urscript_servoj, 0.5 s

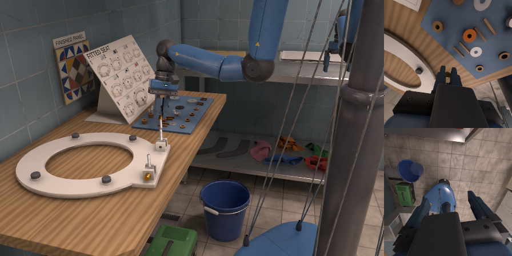R joints 50 -8 118 0 -110 -15, 270 -442 112, 0 0 -100, -57 -82 0, 94. L joints 27 -1 101 -17 -100 -49, 363 432 68, -13 26 -96, -33 -92 -20, 14. Torso joints 831. Base. Camera -577 928 509, 75 -50 -42, -56 -83 -2
servoj([0.8737, -0.1449, 2.0665, -0.0002, -1.9192, -0.2696]) # right
rq_move(0) # right
servoj([0.4710, -0.0150, 1.7655, -0.2964, -1.7437, -0.8468]) # left
rq_move(216) # left
set_torso([0.831])
set_base([0.000, 0.000, 0.0000])

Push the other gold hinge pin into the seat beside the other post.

servoj([0.4200, 0.0024, 1.6416, -0.5245, -1.8371, -1.0431]) # left
rq_move(254) # left
set_base([0.000, 0.000, 0.0002])
